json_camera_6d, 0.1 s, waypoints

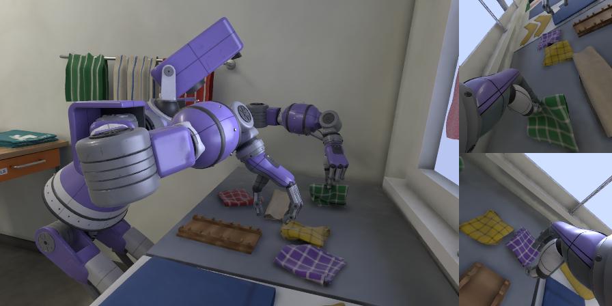R 99 133 661, -6 98 21, 96 12 -26, 45, tips 15 17 124, 21 76 125, 4 77 125, -12 77 122. L 335 107 993, -7 96 27, -6 -28 96, 0, tips 14 -38 125, 17 -52 126, 6 -45 63, -10 -43 56. Base. Camera 1157, 6 -98 -21
{"right": {"position": [0.099, 0.133, 0.661], "rotation": [0.277, -0.182, 0.944, 0.959, 0.115, -0.259], "gripper": 0.045, "thumb": [0.015, 0.017, 0.124], "index": [0.021, 0.076, 0.125], "middle": [0.004, 0.077, 0.125], "ring": [-0.012, 0.077, 0.122]}, "left": {"position": [0.335, 0.107, 0.993], "rotation": [-0.996, -0.048, -0.075, -0.058, -0.275, 0.960], "gripper": 0.000, "thumb": [0.014, -0.038, 0.125], "index": [0.017, -0.052, 0.126], "middle": [0.006, -0.045, 0.063], "ring": [-0.010, -0.043, 0.056]}, "base": [0.000, 0.000, 0.000]}

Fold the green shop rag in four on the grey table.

{"right": {"position": [0.098, 0.133, 0.662], "rotation": [0.277, -0.186, 0.943, 0.958, 0.127, -0.256], "gripper": 0.045, "thumb": [0.015, 0.017, 0.124], "index": [0.021, 0.077, 0.125], "middle": [0.004, 0.077, 0.125], "ring": [-0.012, 0.077, 0.122]}, "left": {"position": [0.324, 0.121, 0.975], "rotation": [-0.996, -0.043, -0.079, -0.067, -0.222, 0.973], "gripper": 0.001, "thumb": [0.018, -0.068, 0.111], "index": [0.023, -0.022, 0.111], "middle": [0.006, -0.045, 0.063], "ring": [-0.010, -0.043, 0.056]}, "base": [0.000, 0.000, 0.000]}
